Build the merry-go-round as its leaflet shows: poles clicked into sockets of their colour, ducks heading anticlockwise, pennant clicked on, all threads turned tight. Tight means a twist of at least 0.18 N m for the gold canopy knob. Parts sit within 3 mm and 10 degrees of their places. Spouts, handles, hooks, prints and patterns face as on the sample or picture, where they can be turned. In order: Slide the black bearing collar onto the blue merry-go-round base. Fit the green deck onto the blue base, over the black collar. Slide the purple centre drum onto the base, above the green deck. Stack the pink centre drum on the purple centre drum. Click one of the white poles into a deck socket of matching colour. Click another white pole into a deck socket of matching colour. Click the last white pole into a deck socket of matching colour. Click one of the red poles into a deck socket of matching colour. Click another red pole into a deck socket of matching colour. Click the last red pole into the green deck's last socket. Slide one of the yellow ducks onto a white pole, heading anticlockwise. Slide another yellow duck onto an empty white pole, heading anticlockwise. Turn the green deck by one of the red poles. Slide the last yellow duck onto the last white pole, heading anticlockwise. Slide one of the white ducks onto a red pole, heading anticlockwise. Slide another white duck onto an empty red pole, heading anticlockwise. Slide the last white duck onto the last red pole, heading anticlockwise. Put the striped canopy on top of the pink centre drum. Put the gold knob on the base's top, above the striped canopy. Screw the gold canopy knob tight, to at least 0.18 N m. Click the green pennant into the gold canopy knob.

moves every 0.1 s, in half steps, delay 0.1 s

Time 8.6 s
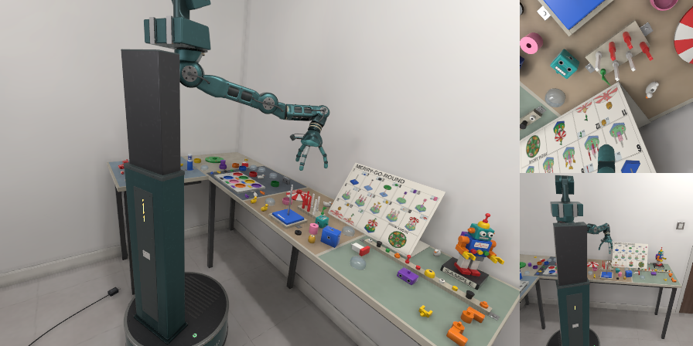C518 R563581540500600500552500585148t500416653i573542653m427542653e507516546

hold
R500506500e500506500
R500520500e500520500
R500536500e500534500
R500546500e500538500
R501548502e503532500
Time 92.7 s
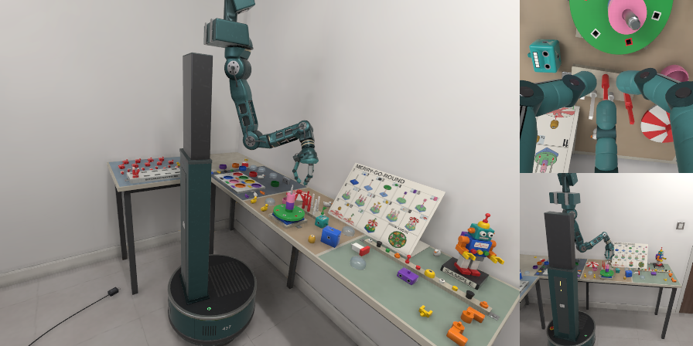C518 R563602530499600499467500594018t500483652i515509652m485509652e498563567

R560564523501466498500t500507497i490494495m510494495
R548564519501472498500t500496502i504502503m495503503
R535552514501480498500t500502500i497498499m503498499
R523536508501488498500t500495503i506504504m493504504
R511518504501494498500
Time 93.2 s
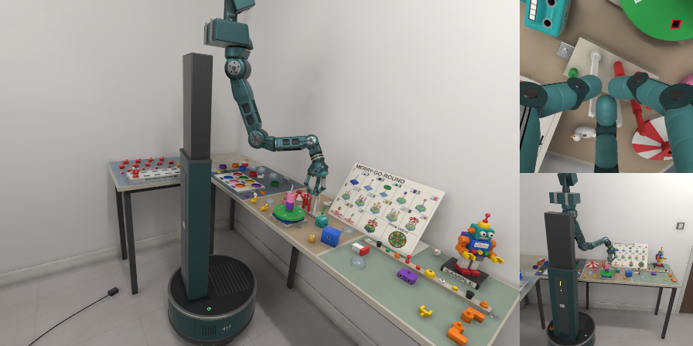C518 R576617535499600500444500583007t500486651i510506650m490506650e503561567

hold
Rt500499500
hold
R500502500
R507516498500502500500
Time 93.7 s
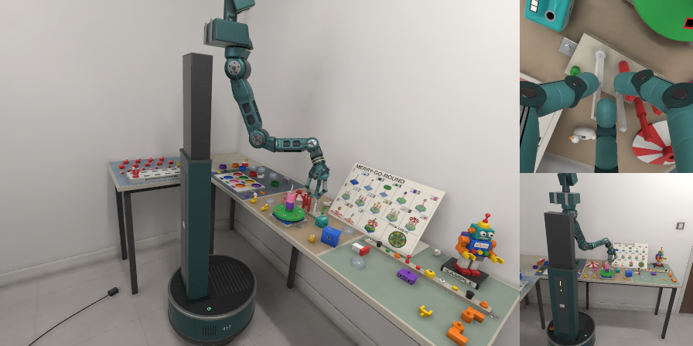C518 R577618536500600500442500582017t500483652i514508653m486508653e503561567

R513528498500504500500
R511530500
R504526501
R500514500
hold
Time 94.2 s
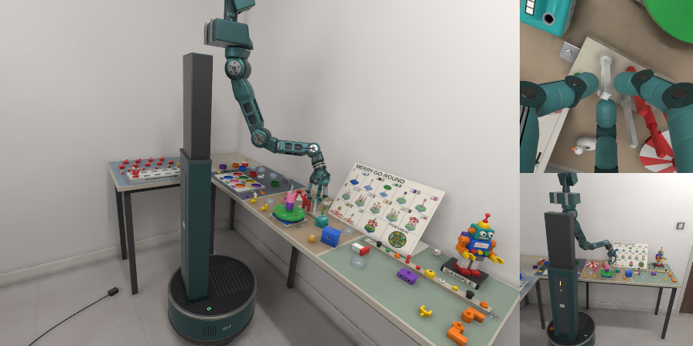C518 R579625536499600500444500583017t500483652i514508653m485508653e505560567

hold
hold
R500502500t500502500i497498500m503498500
R500504500t500505500i495497500m505497500
hold
Rt500505500i495497499m505497499
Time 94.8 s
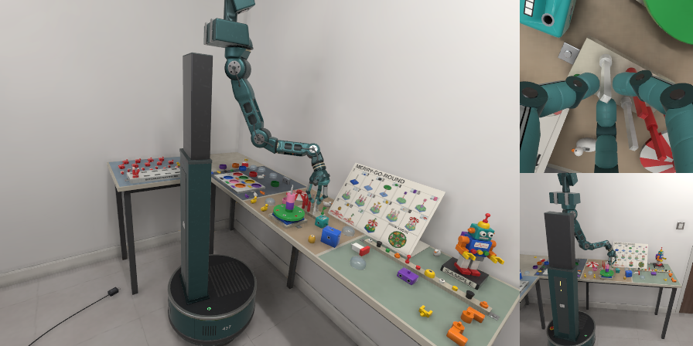C518 R579626535500600500444500583012t500485652i512507653m487507653e505560567

Rt500505500i495497499m505497499
R500496500t500501500i498499499m502499499
R500478500t500504497i493496496m507496496
R498458499500502500500t500508494i488493492m512493492
R486444493500512500500t500510494i486492491m514492491
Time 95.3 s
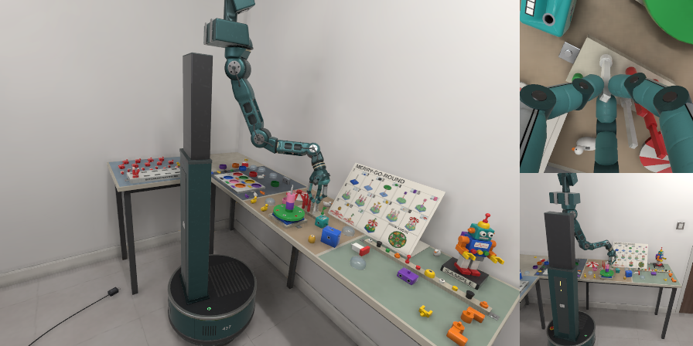C518 R579624535500600500444500583005t500489653i509505653m490505653e505560567

R470440483500524500500
R453450471500540500500
R440466464500550500500
R439482462500552500500
R442492465499548502500
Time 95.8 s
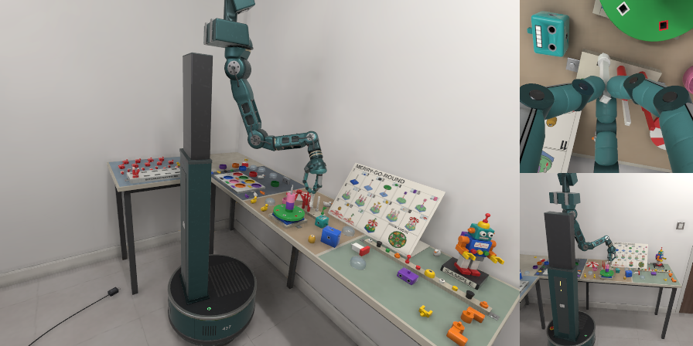C518 R569610530501600500469500595004t500489651i508505652m491505652e501562566

R457502472499538502500
R471510481499526502500
R486508493
R496502499
R500500500500500500500
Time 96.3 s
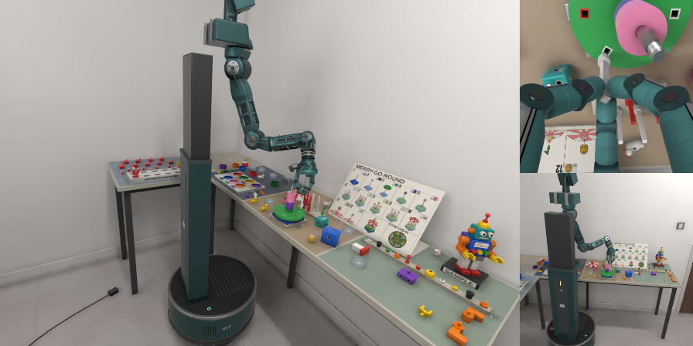C518 R559610523500600500499500600004t500489651i508505652m491505652e498563565

hold
R500502500
R501514503504498501500
R501524503508498503500
R502524501
R500520500
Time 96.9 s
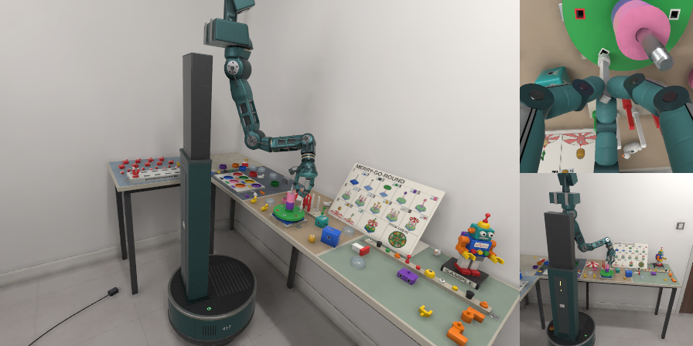C518 R559615524499600503498497600004t500489651i508505652m491505652e498563565

R500516500
R499514502
R499510502
R500504500
hold
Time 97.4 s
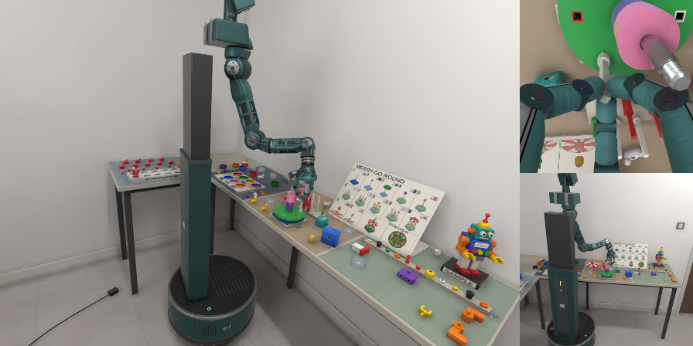C518 R559618524499600503498497600003t500489651i508505652m491505652e498563565

hold
Rt500505498i493496496m507496496
R500502500t500501500i499500500m501500500
Rt500499500i501500500m499500500
R500500500t500498500i501501500m499501500
R498488499498500499500i501501499m499501499
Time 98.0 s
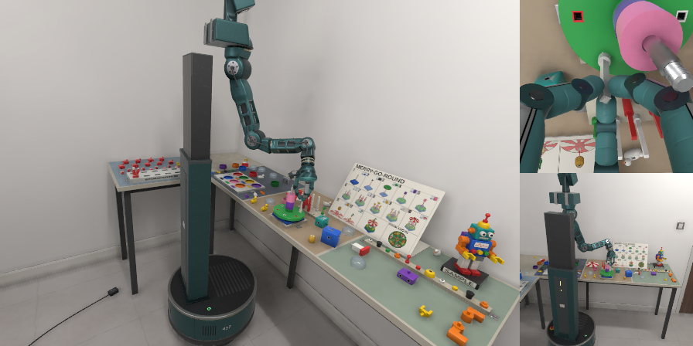C518 R559618524499600503498497600006t500488652i510505653m490506653e498563565

R498474499496500499500
R500470500496500499500
R501472498
R501482498498500499500i502501501m499501501
Rt500499501
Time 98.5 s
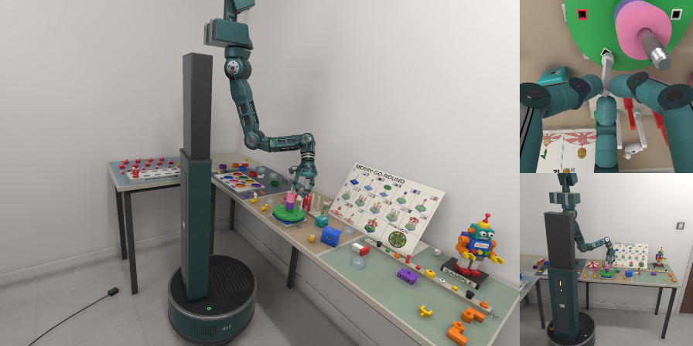C518 R559612523500600501498499600009t500487652i511506652m489506652e498563565

Rm498501501
Rt500499500
Rt500503500i497499500m503499500
R500502500t500505500i495497500m505497500
R500504500t500505500
Rt500505500i495497500m505497500
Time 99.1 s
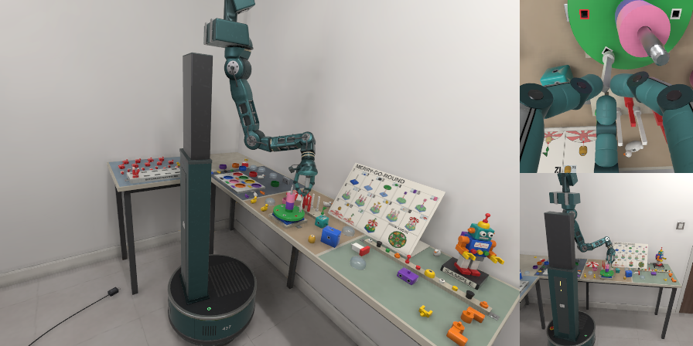C518 R559611523500600500498500600007t500488653i510506653m489506653e498563565

R499502502t500509495i488493492m512493492
R499510502500498500500t500526482i468482471m532481471
R499518502t500531476i463479462m537479462
R499526504501498503500t500524482i470483472m530483472
R501530504
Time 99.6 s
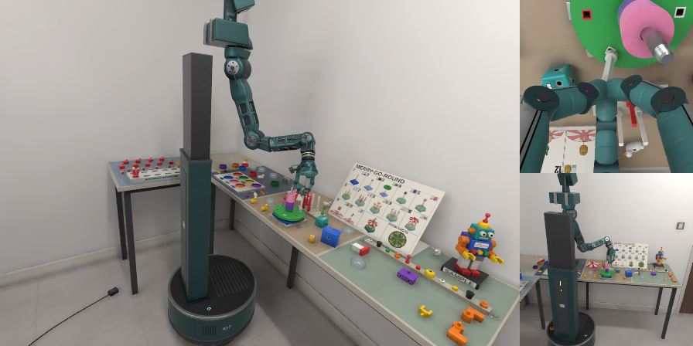C518 R559612523501600499497501600000t500494650i506503650m495503650e498563565

R501534504t500501499i496498498m503498498
R501534504t500501500
R506514500t500502499i495497497m505497497
R502506501t500504498i493496496m507496496
Rt500506497i492495495m508495495
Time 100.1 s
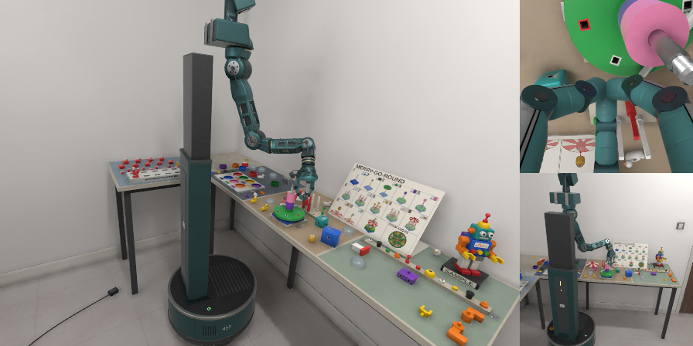C518 R560618524500600500497500600000t500492651i507504651m493504651e498563565

Ri491495495m509495495
Rt500507496i490494494m510494494
Rt500508496i489494493m511494493
Rt500505498i493496496m507496496
R496496501t500502499i496498498m504498498
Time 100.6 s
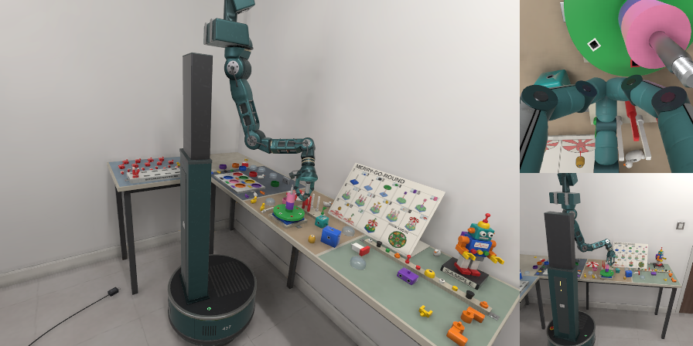C518 R560618524500600500497500600000t500492651i506504651m494504651e498563565

R491490501t500495500i503502500m497502500
R492492499t500491501i508505501m492505501
hold
hold
hold
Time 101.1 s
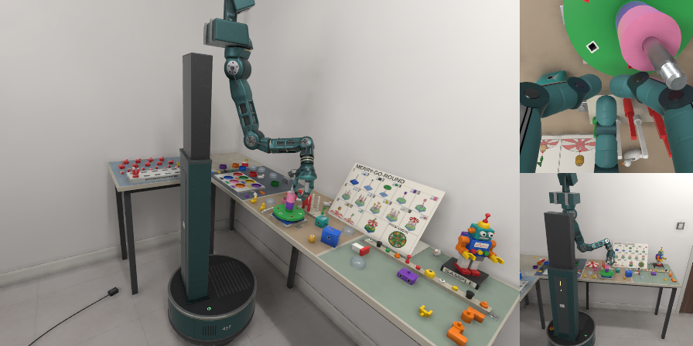C518 R559617524500600500497500600014t500484652i513508652m487508652e497563565

hold
hold
R500476500
R499448502500502500500
R492426512500506500500
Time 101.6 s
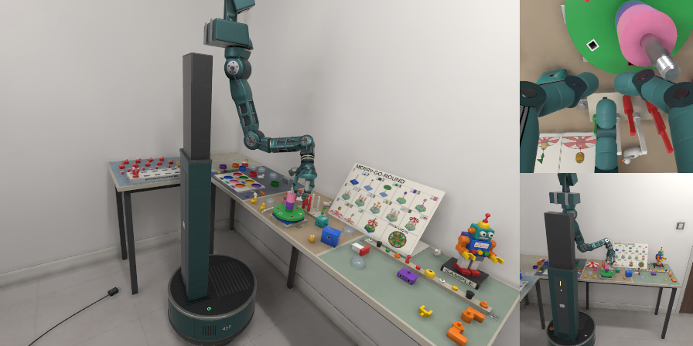C518 R559613524500600500497500600017t500483652i515508652m485508652e497563565

R477418524500510500500
R456426540500518500500
R442442550500522500500
R446464547501516503500
R457482534501510503500
